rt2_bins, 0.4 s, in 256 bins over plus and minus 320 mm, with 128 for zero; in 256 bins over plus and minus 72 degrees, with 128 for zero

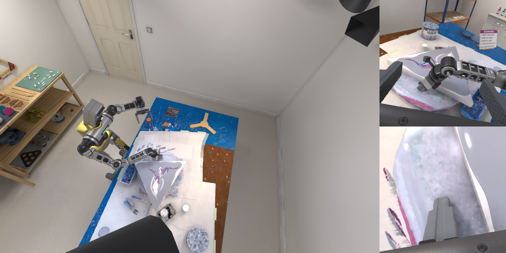R 641 -2 871, 41 23 -88, 23 -96 -15, 0. L 448 160 1219, 58 -76 -29, -79 -61 1, 110. Base. Camera 986 -613 2489, -9 55 -83, 96 27 7

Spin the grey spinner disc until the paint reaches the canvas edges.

0 135 129 128 129 123 127 255 128 128 128 128 128 128 0 128 128 128
